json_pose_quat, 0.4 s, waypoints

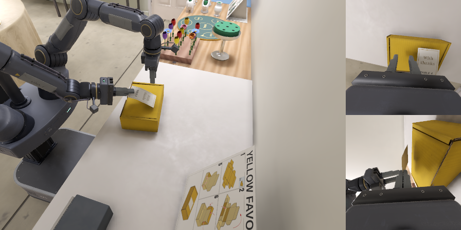R 538 72 143, 84 50 -20, -21 -4 -98, 0. L 599 173 158, 0 0 -100, 19 -98 0, 30. Base. Camera 840 -496 686, -14 67 -73, 96 26 6
{"right": {"position": [0.538, 0.072, 0.143], "rotation": [0.562, -0.659, 0.405, -0.291], "gripper": 0.000}, "left": {"position": [0.599, 0.173, 0.158], "rotation": [0.001, -0.995, -0.096, 0.000], "gripper": 0.030}, "base": [0.000, 0.000, 0.000]}

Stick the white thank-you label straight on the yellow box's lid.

{"right": {"position": [0.537, 0.085, 0.126], "rotation": [0.563, -0.662, 0.402, -0.288]}}
